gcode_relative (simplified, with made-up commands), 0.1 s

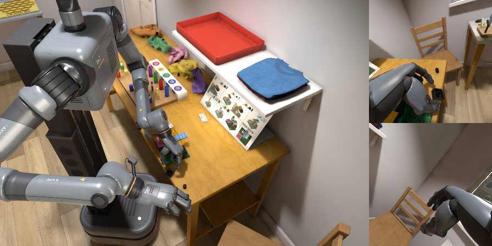R 418 -413 298, 47 -6 -88, 87 -15 47, 44, tips 17 16 124, 26 77 125, 6 77 125, -13 40 67. L 349 -97 56, -18 -31 -93, -94 32 7, 28, tips 17 -15 124, 26 -76 125, 6 -44 75, -13 -40 67. Base. Camera 465 -776 1045, -5 69 -72, 100 8 1

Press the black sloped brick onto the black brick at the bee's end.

T1 G91 G1 X0.0 Y0.0 Z0.0 A0.0 B0.0 C0.0 S44.8
T2 G91 G1 X0.1 Y-0.2 Z-1.1 A-0.1 B0.1 C0.1 S22.2
